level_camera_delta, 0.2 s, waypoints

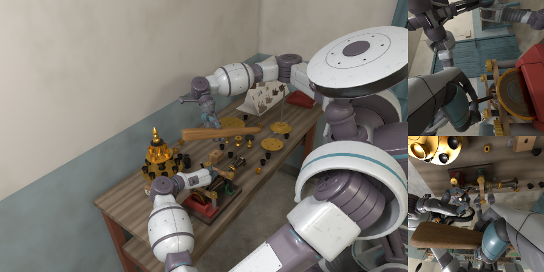R 7 641 975, 24 -9 -97, 28 96 -2, 31, tips 7 34 151, 30 80 154, 8 89 156. L -49 819 951, 19 38 90, -96 27 9, 0, tips 23 -44 133, 28 -67 136, 9 -56 79. Base. Camera 983, -4 56 83, 100 7 0

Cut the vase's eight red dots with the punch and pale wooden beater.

R511540501504499480486t504522495i499487496m500487496 L501502500500500500501t503488495i504516489m500500500 B500500500
